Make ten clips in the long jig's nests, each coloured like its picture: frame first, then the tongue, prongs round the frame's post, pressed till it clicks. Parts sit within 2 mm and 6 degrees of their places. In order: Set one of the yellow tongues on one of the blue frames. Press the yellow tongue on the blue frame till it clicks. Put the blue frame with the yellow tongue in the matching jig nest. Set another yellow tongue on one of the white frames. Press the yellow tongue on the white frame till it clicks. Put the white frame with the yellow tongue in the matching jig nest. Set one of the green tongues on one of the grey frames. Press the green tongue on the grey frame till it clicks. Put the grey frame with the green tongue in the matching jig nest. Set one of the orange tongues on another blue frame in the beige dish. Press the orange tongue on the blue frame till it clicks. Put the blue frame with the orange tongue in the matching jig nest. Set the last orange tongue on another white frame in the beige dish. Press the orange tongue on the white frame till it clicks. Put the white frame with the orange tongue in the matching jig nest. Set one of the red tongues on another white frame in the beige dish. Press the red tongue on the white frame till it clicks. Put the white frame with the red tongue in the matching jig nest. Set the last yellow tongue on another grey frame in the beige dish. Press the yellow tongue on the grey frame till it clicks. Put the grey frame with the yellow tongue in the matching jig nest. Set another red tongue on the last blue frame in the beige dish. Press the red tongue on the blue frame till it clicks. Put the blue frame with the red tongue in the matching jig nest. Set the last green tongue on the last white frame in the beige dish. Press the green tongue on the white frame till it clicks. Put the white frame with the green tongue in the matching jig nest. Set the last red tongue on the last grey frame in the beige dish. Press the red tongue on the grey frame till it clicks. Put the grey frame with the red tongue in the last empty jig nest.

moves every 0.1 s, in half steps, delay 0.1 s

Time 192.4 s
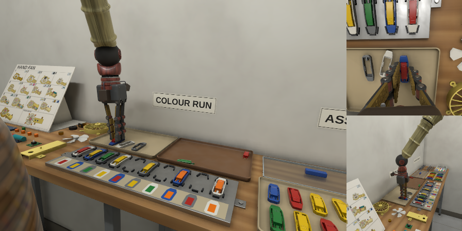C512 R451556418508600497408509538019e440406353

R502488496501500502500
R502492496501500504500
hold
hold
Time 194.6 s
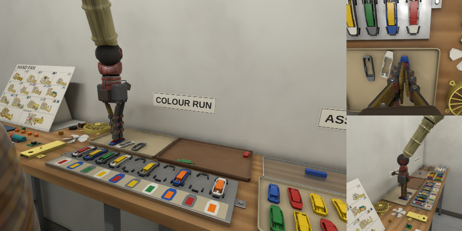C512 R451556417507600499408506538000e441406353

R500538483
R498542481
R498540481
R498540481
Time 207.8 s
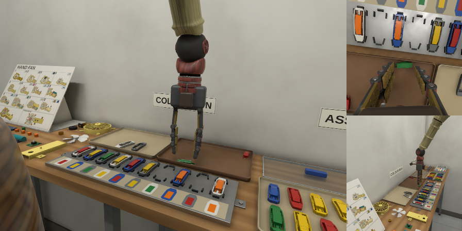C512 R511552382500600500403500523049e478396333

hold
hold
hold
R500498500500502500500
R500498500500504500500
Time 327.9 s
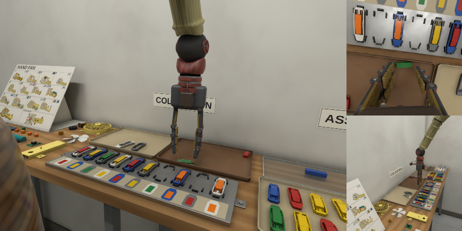C512 R511552382500600500403500524049e478397333

hold
R499496498500502500500
hold
hold
hold
hold
R500498497
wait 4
R499496498502498499500
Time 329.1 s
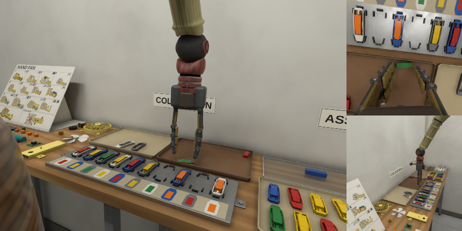C512 R511552382500600500403500525049e478397333

hold
R498496497500498500500
hold
hold
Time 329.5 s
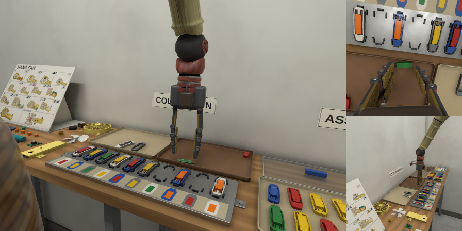C512 R511552382500600500403500524049e478396332

R500498500500502500500
R502498499500504500500
hold
hold
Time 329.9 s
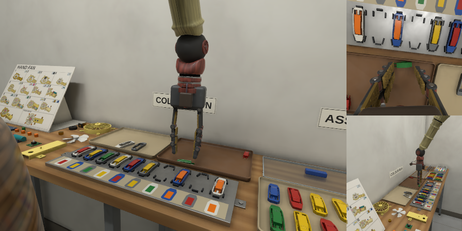C512 R511552382500600500403500526049e478397333

R499496498
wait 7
R499496498500498500500
hold
hold
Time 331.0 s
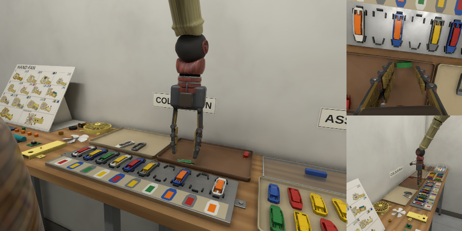C512 R511552382500600500403500525049e478397333

hold
hold
R500496497502502499500
hold
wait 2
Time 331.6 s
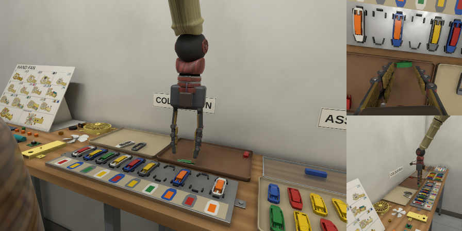C512 R511552382500600500403500526049e478396332

R499498498500498500500
hold
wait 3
R499498498500502500500
hold
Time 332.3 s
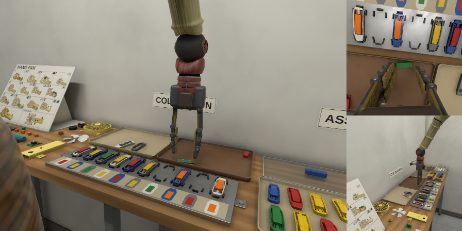C512 R511552382500600500403500525048e478396332

hold
R502496499
hold
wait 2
R498496497501498502500
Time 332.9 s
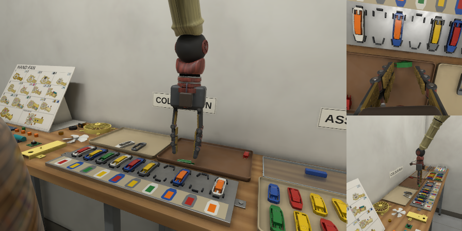C512 R511552382500600500403500526049e478396333

R498496497501494502500
R499496498500494500500
hold
hold
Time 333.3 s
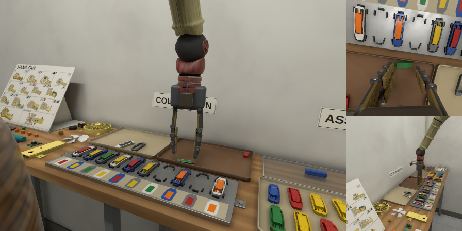C512 R511552382500600500403500522049e478396332

hold
R499498498500504500500
R500498497500508500500
hold
hold
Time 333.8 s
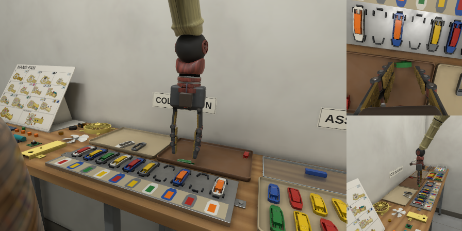C512 R511552382500600500403500526049e478397333

R499496498
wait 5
R500496497500498500500
R500496497500496500500
hold
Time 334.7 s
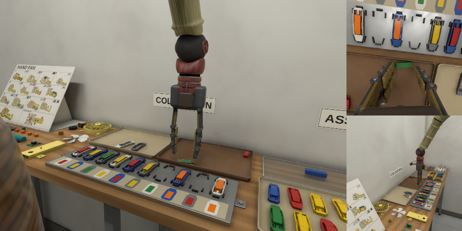C512 R511552382500600500403500524049e478396332

hold
R499496498500504500500
R499496498500506500500
hold
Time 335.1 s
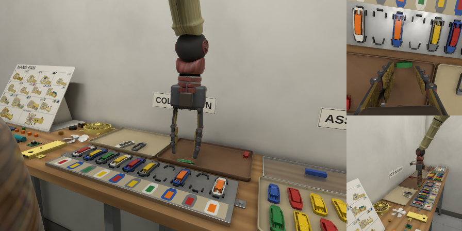C512 R511552382500600500404500526049e478396332

R500498497500502500500
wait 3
R499496498
hold
hold
R499496498500496500500
R499496498500492500500
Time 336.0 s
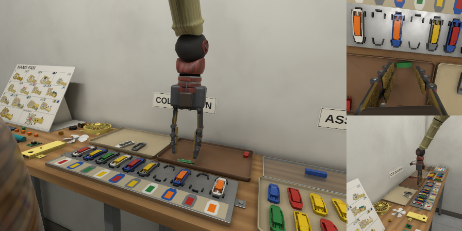C512 R511552382500600500404500527049e478396332

hold
hold
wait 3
R500498500500502500500
R500498500502504499500
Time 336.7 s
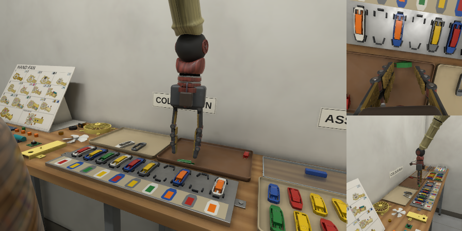C512 R511552382500600500403500524048e478396332

hold
R500496497501502502500
hold
hold
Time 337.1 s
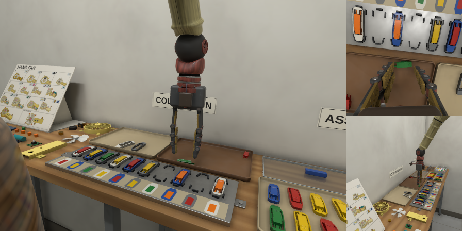C512 R511552382500600500403500526049e478396332

hold
R499498498499502498500
hold
hold
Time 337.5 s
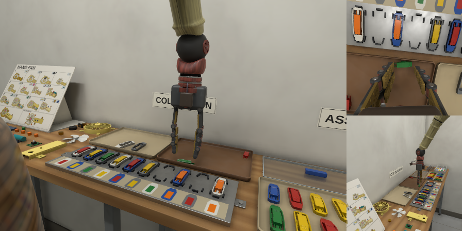C512 R511552382500600500404500527049e478397333

R500496497
hold
hold
hold
R499496498
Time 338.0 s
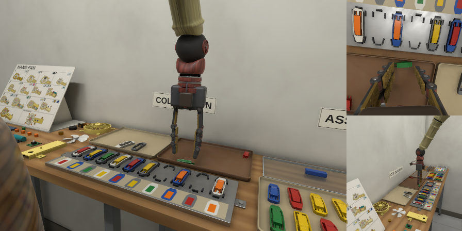C512 R511552382500600500404500527049e478397333

hold
hold
R499496498500498500500
R499498498501496502500
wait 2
R500496497
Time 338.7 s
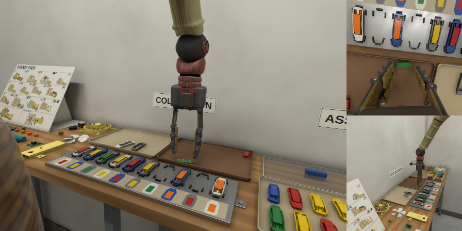C512 R511552382499600500403499525049e478397332

hold
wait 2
R499496498500498497500
hold
R499496498500500500500
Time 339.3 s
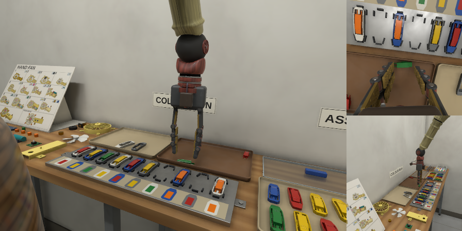C512 R511552382500600500403500524049e478396332

hold
hold
hold
hold
hold
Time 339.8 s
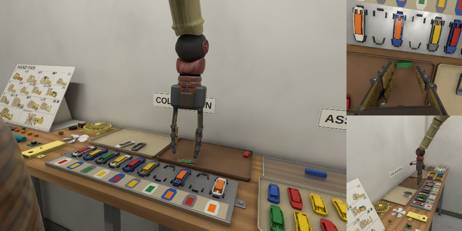C512 R511552382500600500403500525049e478396332

hold
R499498498500502500500
hold
hold
R500496497
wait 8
R499496498500502500500
R499496498500506500500
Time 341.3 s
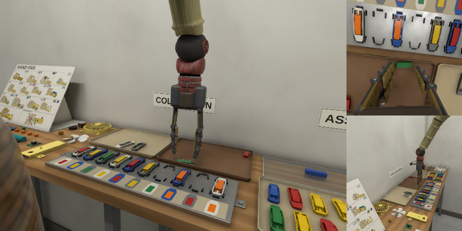C512 R511552382500600500403500525049e478396332

hold
hold
R500498497502498499500
R502498499502496499500
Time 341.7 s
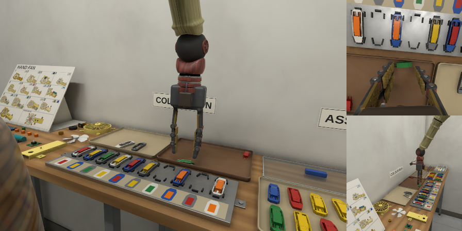C512 R511552382500600500404500528048e478396332

R502496499500496500500
hold
hold
hold
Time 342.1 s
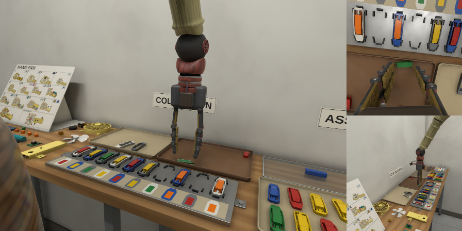C512 R511552382500600500403500526049e478396332

R498498497500496500500
R496498498500494500500
hold
R499496498500498500500
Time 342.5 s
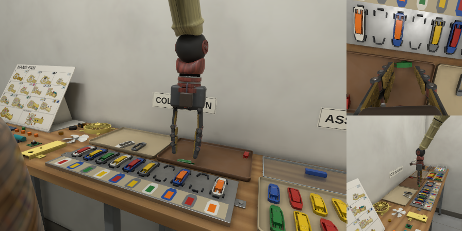C512 R511552382500600500403500523049e478396332

hold
hold
R500498497500502500500
R499498498500506500500
hold
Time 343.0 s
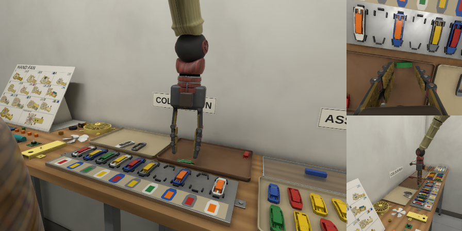C512 R511552382500600500403500524049e478397333

R499496498
hold
hold
R500496497
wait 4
R499498498502498499500
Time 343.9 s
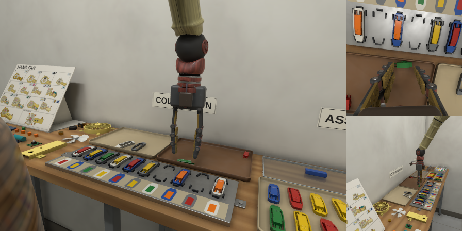C512 R511552382500600500403500525049e478396332

hold
hold
hold
R502496499
hold
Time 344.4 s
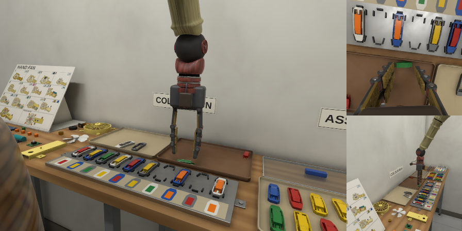C512 R511552382501600500403500524049e478396332

hold
hold
R499496498500502500500
R499496498498506501500
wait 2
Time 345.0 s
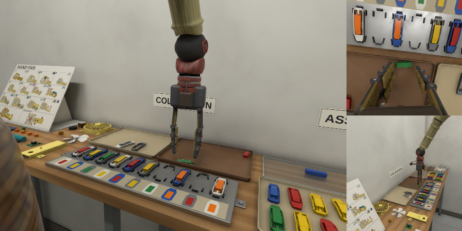C512 R511552382500600500404500527049e478397333

R499498498502494499500
R498498497502488499500
R498496497500490500500
hold
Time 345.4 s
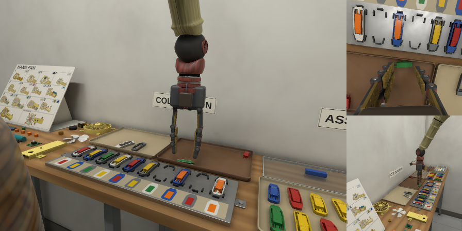C512 R511552382500600500402500522048e478396332

hold
hold
R500498497
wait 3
R499496498501502502500
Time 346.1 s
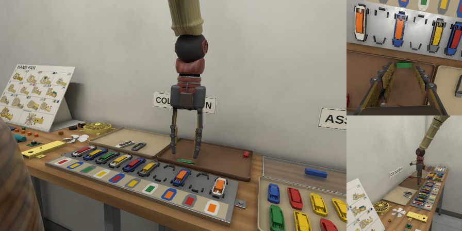C512 R511552382500600500402500521049e478396333

R499496498501504502500
hold
hold
R499498498500504500500
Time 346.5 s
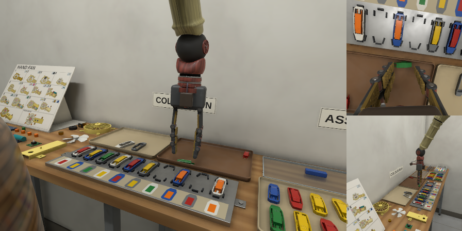C512 R511552382499600500403499523049e478396332

R502498499500506500500
R502498499500506500500
R500496497
hold
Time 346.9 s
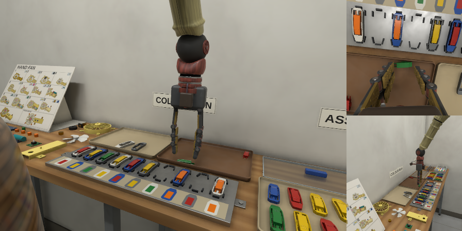C512 R511552382499600500404499527049e478397332

hold
hold
R500496500499504498500
hold
hold
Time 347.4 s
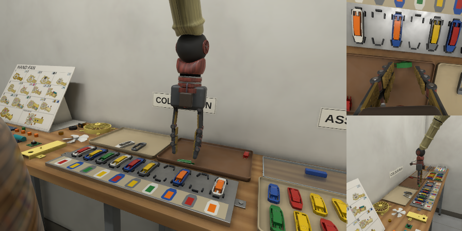C512 R511552382500600500404500528049e478397333

R500498497
hold
hold
hold
R499496498503496500500
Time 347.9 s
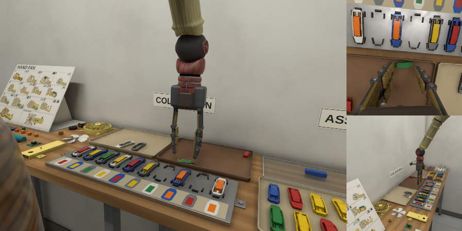C512 R511552382500600500404500529049e478397333

R499496498503494500500
R498496497500494500500
hold
R499498498500500500500
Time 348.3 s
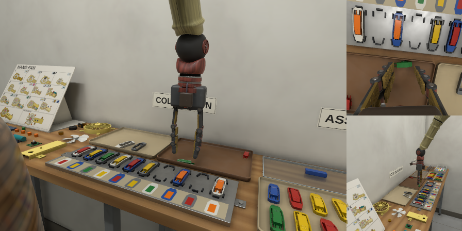C512 R511552382500600500403500525049e478396332

hold
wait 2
R500496500500502500500
hold
hold
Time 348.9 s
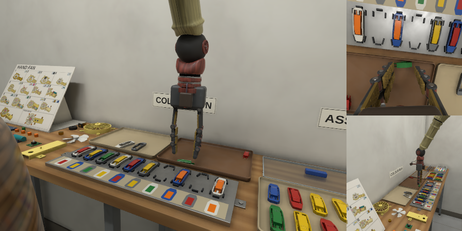C512 R511552382500600500403500526049e478396332

hold
R498496497500496500500
R499496496500492500500
hold
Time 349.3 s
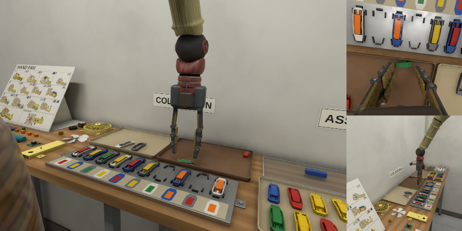C512 R511552382500600500403500524049e478396332

hold
hold
R500498500500502500500
R500498500500504500500
hold
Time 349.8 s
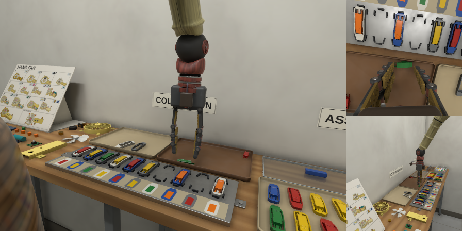C512 R511552382500600500403500524049e478397332

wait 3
R498496497
hold
R499496498
hold
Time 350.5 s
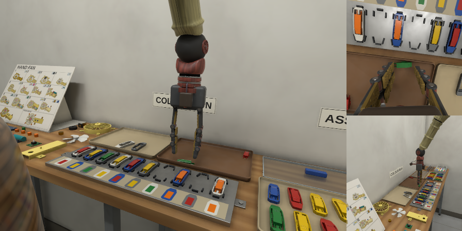C512 R511552382500600500403500524049e478396332

hold
hold
R500496497
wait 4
R499498498502502499500
hold
hold
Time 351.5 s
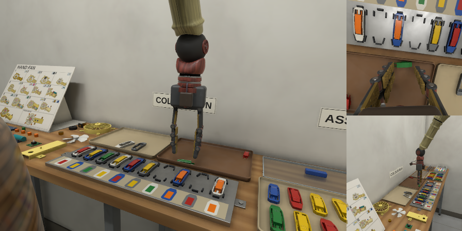C512 R511552382500600500403500525049e478396332

R502496499
hold
hold
hold
R499496498500502500500
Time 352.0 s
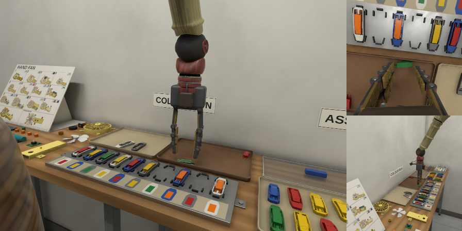C512 R511552382500600500403500525049e478396332

R498496497500504500500
hold
R499498498
hold
hold
